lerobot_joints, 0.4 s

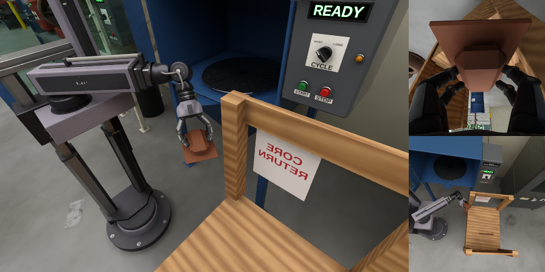R joints -39 6 6 -30 -80 -17, 540 240 947, 43 -28 -86, 53 85 0, 63, tips 19 -34 146, 18 45 146, -18 46 146, -18 -34 146. Torso joints 828. Camera 993 -99 1448, -58 49 -65, 70 70 -10
{"j1.pos": -38.8, "j2.pos": 5.5, "j3.pos": 5.5, "j4.pos": -29.6, "j5.pos": -80.4, "j6.pos": -16.6, "grip.pos": 50, "thumb_x.pos": 18.5, "thumb_y.pos": -33.5, "thumb_z.pos": 146.1, "index_x.pos": 18.4, "index_y.pos": 45.5, "index_z.pos": 146.4, "middle_x.pos": -18.4, "middle_y.pos": 45.5, "middle_z.pos": 146.4, "ring_x.pos": -18.4, "ring_y.pos": -33.5, "ring_z.pos": 146.1, "t1.pos": 827.8}

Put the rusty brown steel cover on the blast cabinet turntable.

{"j1.pos": -50.7, "j2.pos": 4.1, "j3.pos": 4.1, "j4.pos": -30.3, "j5.pos": -87.6, "j6.pos": -4.6, "grip.pos": 38, "thumb_x.pos": 18.4, "thumb_y.pos": -1.2, "thumb_z.pos": 133.9, "index_x.pos": 18.4, "index_y.pos": -4.3, "index_z.pos": 131.5, "middle_x.pos": -18.4, "middle_y.pos": -4.2, "middle_z.pos": 131.5, "ring_x.pos": -18.4, "ring_y.pos": 12.1, "ring_z.pos": 125.5, "t1.pos": 828.2}
